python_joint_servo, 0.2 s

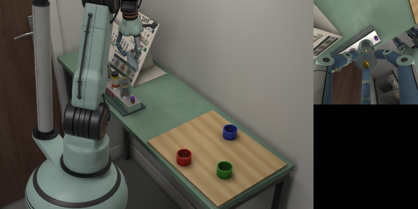R joints -44 13 99 -6 64 -160, 332 313 1097, 0 -1 -100, -89 -46 1, 40, tips 0 -28 146, 25 14 146, -23 14 146. Torso joints 283. Base. Camera -465 -1045 1991, 45 67 -59, 83 -56 -1
arm.servo_j([-0.772, 0.219, 1.732, -0.110, 1.112, -2.797])
arm.gripper.move(0.040)
arm.move_thumb(0.000, -0.028, 0.146)
arm.move_index(0.025, 0.014, 0.146)
arm.move_middle(-0.023, 0.014, 0.146)
torso.move(0.283)
base.move(0.000, 0.000, 0.000)

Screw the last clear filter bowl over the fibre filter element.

arm.servo_j([-0.866, 0.291, 1.652, -0.110, 1.125, -2.872])
arm.gripper.move(0.025)
arm.move_thumb(0.000, -0.016, 0.142)
arm.move_index(0.009, 0.004, 0.139)
arm.move_middle(-0.008, 0.006, 0.139)
